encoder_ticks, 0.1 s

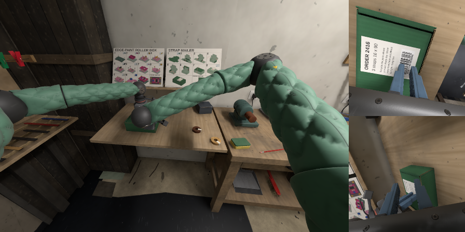R joints 109 22 -110 122 -133 94 28, 733 20 171, 80 -20 -57, -55 14 -82, 30. L joints 99 32 -101 89 97 -83 -48, 865 106 103, -1 0 -100, -97 24 1, 12. Torso joints 638. Base. Head -8 31. Camera 156 -11 539, 84 -12 -52, -14 -99 0
3288,2298,792,3436,536,3112,2361,30,3172,2409,894,3060,3156,1100,1505,12,638,0,0,2048,1956,2400

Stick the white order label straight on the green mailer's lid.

3289,2298,793,3437,537,3114,2361,30,3200,2439,893,3066,3177,1082,1479,16,636,0,0,2048,1958,2400
